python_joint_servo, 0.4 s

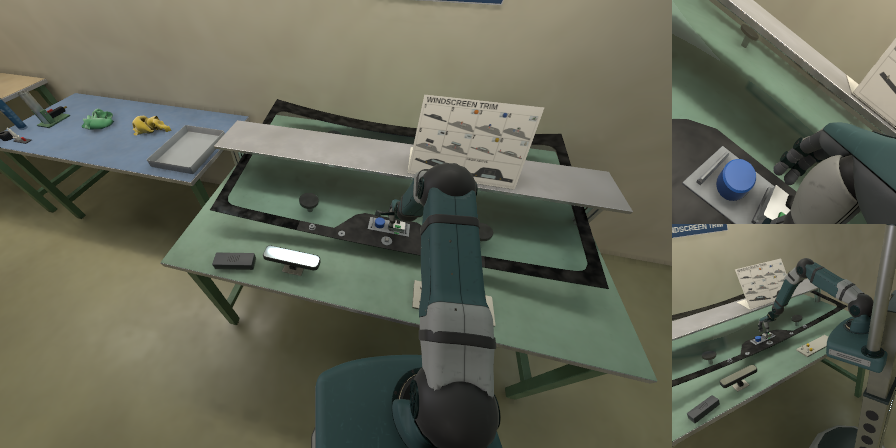R joints 9 63 86 -9 10, 715 -87 922, 7 9 -99, 95 -29 4, 49, tips 15 14 125, 23 77 126, 6 78 126. Torso joints 802. Base. Camera 17 168 1750, 64 -3 -77, -5 -100 0
arm.servo_j([0.163, 1.100, 1.501, -0.155, 0.171])
arm.gripper.move(0.049)
arm.move_thumb(0.015, 0.014, 0.125)
arm.move_index(0.023, 0.077, 0.126)
arm.move_middle(0.006, 0.078, 0.126)
torso.move(0.802)
base.move(0.000, 0.000, 0.000)

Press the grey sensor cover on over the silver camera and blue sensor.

arm.servo_j([-0.010, 1.008, 1.661, -0.257, 0.313])
arm.gripper.move(0.081)
arm.move_thumb(0.015, -0.001, 0.124)
arm.move_index(0.023, 0.095, 0.125)
arm.move_middle(0.006, 0.095, 0.125)
